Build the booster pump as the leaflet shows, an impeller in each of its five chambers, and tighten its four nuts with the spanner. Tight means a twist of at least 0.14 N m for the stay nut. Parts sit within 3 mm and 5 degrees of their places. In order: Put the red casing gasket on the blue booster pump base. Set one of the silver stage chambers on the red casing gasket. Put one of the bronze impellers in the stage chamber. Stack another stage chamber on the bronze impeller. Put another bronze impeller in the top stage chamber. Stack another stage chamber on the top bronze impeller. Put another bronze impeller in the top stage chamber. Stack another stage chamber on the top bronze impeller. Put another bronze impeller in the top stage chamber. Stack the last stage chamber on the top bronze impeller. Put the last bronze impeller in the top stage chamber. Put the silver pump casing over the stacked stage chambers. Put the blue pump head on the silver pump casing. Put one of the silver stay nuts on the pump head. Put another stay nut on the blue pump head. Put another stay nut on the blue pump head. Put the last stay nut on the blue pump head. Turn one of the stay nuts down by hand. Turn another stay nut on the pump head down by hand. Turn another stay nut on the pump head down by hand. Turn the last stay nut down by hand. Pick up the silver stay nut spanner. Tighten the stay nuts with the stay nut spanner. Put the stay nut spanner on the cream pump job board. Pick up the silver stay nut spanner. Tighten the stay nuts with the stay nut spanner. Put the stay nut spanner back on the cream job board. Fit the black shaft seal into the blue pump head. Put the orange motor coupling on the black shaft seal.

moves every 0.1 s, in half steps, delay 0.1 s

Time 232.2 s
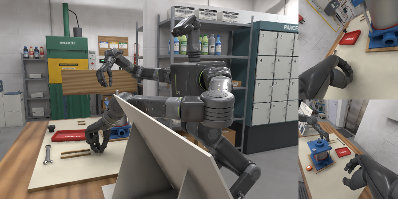C509 R442529558526594478435500424019t515530624i524564626m506563625r490541566l479539559e485516647 L453581445494600503588507453003t515463624i524445626m506444625r490460560l479461554e550533405

L502484499
L501470502
L501460504r499499499l500499498
L503444509e497474497
L504430518
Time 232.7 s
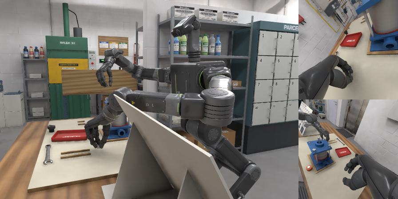C509 R442529558526594478435500424019t515530624i524564626m506563625r490541566l479539559e485516647 L453575445494600503588507453004t515463624i524445626m506444625r490459557l478459552e549531405

L506412534r500499499
L507404550
L509402562500502500500
L510406569
L512410574500502500500e463456515
